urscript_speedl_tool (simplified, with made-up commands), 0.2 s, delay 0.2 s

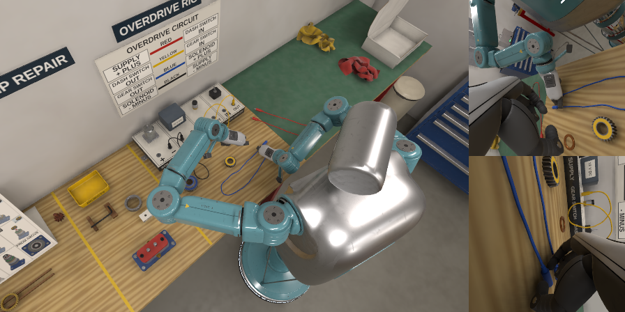R 250 1141 644, 29 82 49, -86 0 51, 12, tips 17 28 106, 17 66 107, 6 43 74. L 70 966 575, -4 94 33, -100 -2 -5, 13, tips 17 -27 106, 17 -67 108, 7 -44 74. Base. Camera 1141, 7 88 48, 100 -8 0

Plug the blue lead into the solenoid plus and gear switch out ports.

right: speedl(in_tool([0.000, 0.000, 0.000, 0.00, 0.00, 0.00]), a=5)
right: rq_move(241)
right: set_thumb([-0.001, 0.030, -0.005])
right: set_index([0.000, -0.023, 0.001])
right: set_middle([0.000, 0.000, 0.000])
left: speedl(in_tool([0.000, 0.000, 0.000, 0.00, 0.00, 0.00]), a=5)
left: rq_move(220)
left: set_thumb([0.000, 0.000, 0.000])
left: set_index([0.000, 0.000, 0.000])
left: set_middle([0.000, 0.000, 0.000])
set_base([0.000, 0.000, 0.00])
